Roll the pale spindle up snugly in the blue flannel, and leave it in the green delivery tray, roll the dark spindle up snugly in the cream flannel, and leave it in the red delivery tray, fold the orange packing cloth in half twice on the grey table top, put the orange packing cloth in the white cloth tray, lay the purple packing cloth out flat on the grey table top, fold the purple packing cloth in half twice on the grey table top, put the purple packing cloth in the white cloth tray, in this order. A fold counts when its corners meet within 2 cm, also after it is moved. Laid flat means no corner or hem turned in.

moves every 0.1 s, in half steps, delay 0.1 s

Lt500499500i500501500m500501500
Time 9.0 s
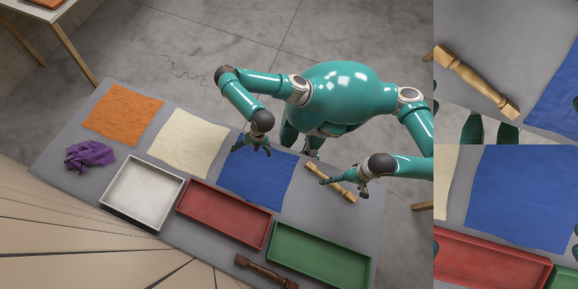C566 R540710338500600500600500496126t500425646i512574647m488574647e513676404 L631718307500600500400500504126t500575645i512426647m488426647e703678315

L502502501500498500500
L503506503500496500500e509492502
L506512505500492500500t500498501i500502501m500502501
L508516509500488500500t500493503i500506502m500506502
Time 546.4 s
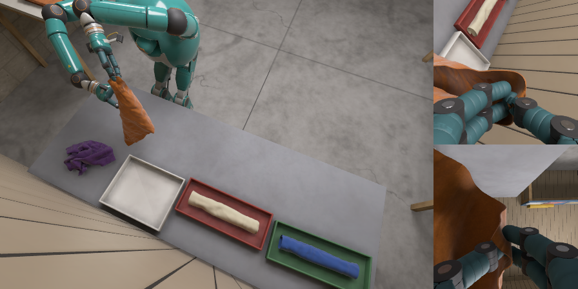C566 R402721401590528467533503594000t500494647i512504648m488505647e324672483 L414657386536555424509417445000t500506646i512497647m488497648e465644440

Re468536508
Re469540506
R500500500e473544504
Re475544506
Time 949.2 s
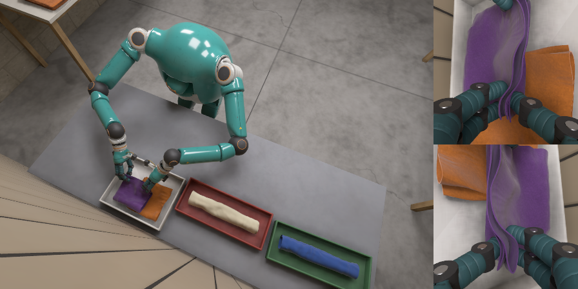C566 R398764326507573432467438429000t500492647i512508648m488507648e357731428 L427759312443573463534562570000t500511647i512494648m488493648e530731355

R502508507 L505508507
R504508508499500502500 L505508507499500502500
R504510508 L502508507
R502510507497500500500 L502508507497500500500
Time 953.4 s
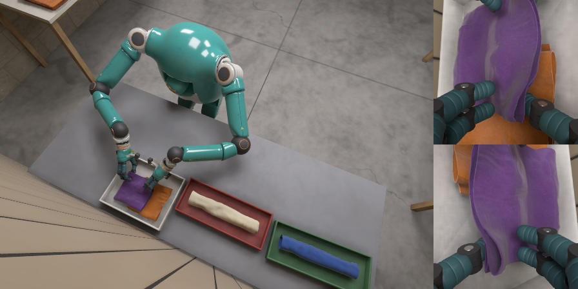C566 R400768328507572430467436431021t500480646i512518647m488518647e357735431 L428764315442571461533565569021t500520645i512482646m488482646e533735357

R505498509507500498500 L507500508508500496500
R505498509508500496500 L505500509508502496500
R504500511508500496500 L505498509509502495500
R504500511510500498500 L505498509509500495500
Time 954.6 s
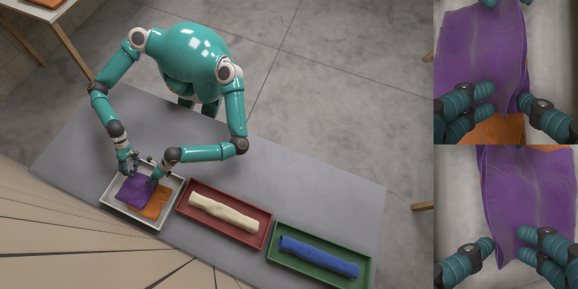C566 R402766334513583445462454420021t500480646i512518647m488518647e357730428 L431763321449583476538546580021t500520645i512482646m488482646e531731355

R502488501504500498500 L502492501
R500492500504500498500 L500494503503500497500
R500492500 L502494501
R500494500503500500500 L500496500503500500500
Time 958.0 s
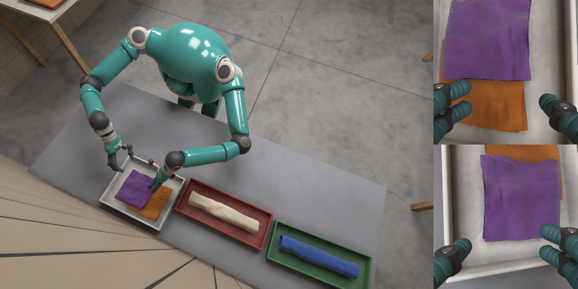C566 R400747338520589458459469414066t500458646i512541647m488541647e355718425 L440750317455589489541531586066t500542645i512459646m488459646e532721352

R500482513499500502500t500495500i500505500m500504500 L508480509t500505500i500496500m500495500
R500482513m500503500 L510482510
R500484516499500502500t500495500i500505500m500505500 L511480509t500505500i500495500m500495500
R499484517 L510480510497500500500
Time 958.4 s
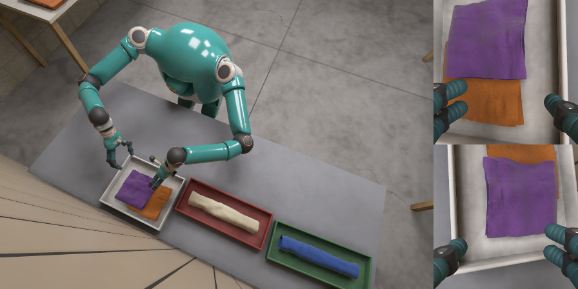C566 R400743341519588457459468415075t500453646i512546647m488545647e354716426 L442746319455588488541532585075t500547646i512455646m488454646e534719352

R498484519497500500500t500495500i500505500m500506500 L511480512t500505500i500494500m500495500
R499484520m500504500 L513482513t500503500i500497500m500497500
R498484522499500502500t500494500i500506500m500506500 L513482513499500502500t500506500i500494500m500494500
R498486522499500502500t500497500i500503500m500503500 L511482514496500502500t500502500i500497500m500497500
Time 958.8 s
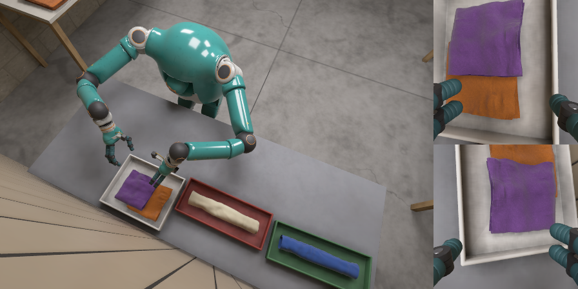C566 R399739345519588456459466415086t500448646i512551647m488551647e351715428 L444742322454588487540534585085t500552646i512449647m488449646e537718352

R497486523496500502500t500494500i500506500m500505500 L513482516496500502500t500506500i500494500m500494500
R496486525496500502500t500497500i500503500m500503500 L513484516496500502500t500502500i500498500m500498500
R495486529496500502500t500494500i500506500m500506500 L515484517496500502500t500506500i500494500m500494500
R495486532496500502500t500497500i500503500m500503500 L516482518496500502500t500502500i500498500m500498500
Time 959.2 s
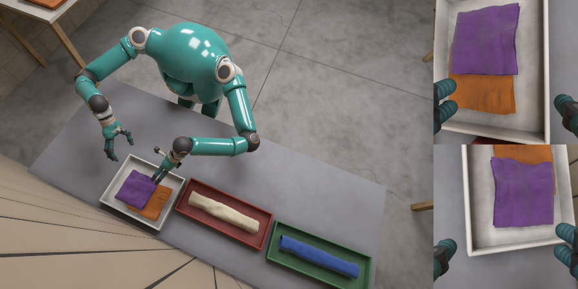C566 R399736349517587454460463416096t500443646i512556647m488556647e348715431 L447738325453587484540537584095t500557646i512444647m488444646e540716353

R494486533496500502500t500494500i500506500m500506500 L516482521496500502500t500507500i500493500m500493500
R492488535496500502500t500497500i500503500m500503500 L516484521496500502500t500502500i500498500m500498500
R491488537496500502500t500494500i500506500m500506500 L518484522t500507500i500493500m500493500
R490486538496500502500t500497500i500503500m500503500 L520484524497500503500t500502500i500497500m500498500
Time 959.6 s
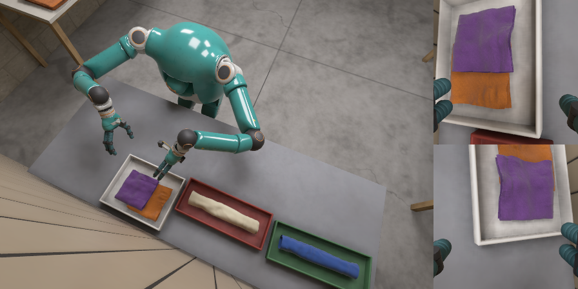C566 R398733356516586451460460417106t500438646i512561647m488561647e345714437 L450735329452586482539540583105t500562646i512440647m488440647e545715354

R489488540496500502500t500495500i500506500m500506500 L521486525496500502500t500507500i500493500m500493500
R489488542497500503500t500497500i500503500m500503500 L521486525496500502500t500502500i500498500m500497500
R488488544497500503500t500495500i500505500m500506500e477486538 L520486526496500502500t500506500i500494500m500494500
R488490544496500502500m500503500e479486542 L521486525496500502500t500502500i500498500m500498500e528484510
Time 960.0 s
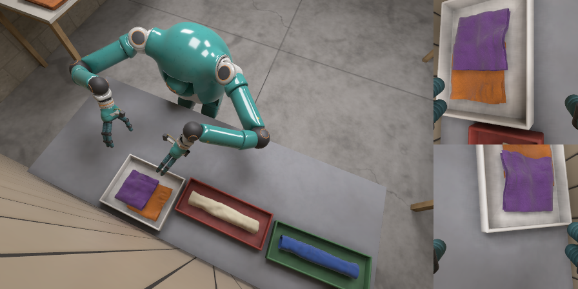C566 R395731364515584448461457419117t500432646i512567647m488567647e340713444 L454731334451584479539543582117t500567646i512434647m488434647e551713356

R489492542t500495500i500505500m500504500 L520486524t500506500i500495500m500495500
R491490537497500500500m500503500 L518486522497500500500t500503500m500497500
R493494528 L515494517499500502500t500504500i500496500m500496500
R495496519499500502500t500499500i500501500 L508496512499500502500
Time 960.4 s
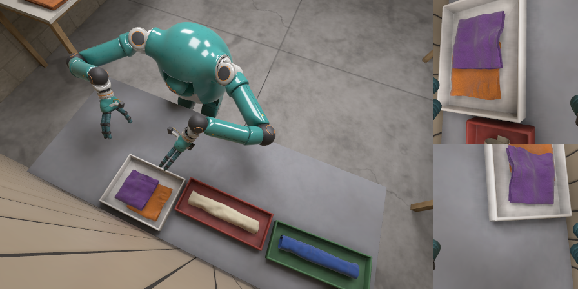C566 R393728373514583446461454420126t500427646i512573647m488572647e336710452 L458728339450583477538545581126t500573646i512429647m488428646e556710358

R497498510 L503498505
L502498501
R500500500
hold
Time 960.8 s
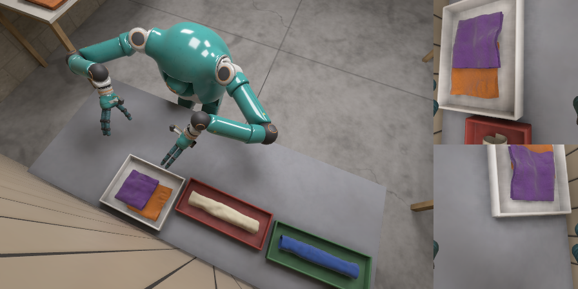C566 R392727377513583445462453420126t500425646i512574647m488574647e335710455 L460727341449583476538547580126t500576646i512426647m488426646e558710359

hold
hold
hold
hold
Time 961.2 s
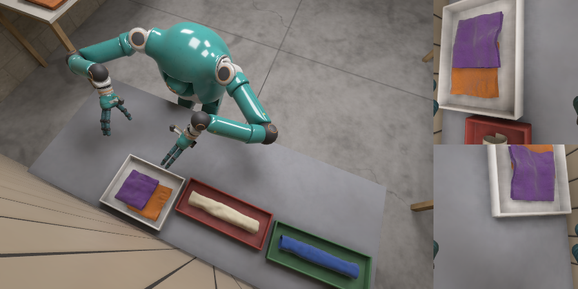C566 R392727377513583445462453420126t500425646i512574647m488574647e335710455 L460727341449583476538546580126t500576646i512426647m488426646e558710359

hold
hold
hold
hold
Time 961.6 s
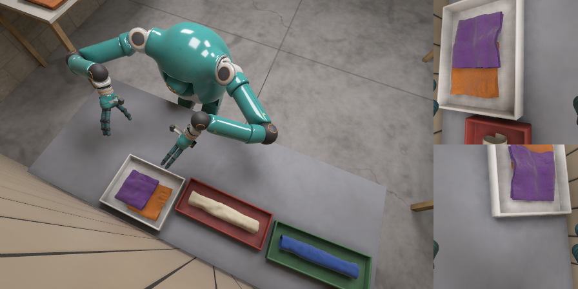C566 R392727377513583445462453420126t500425646i512574647m488574647e335710455 L460727341449583476538546580126t500576646i512426647m488426646e558710359

done
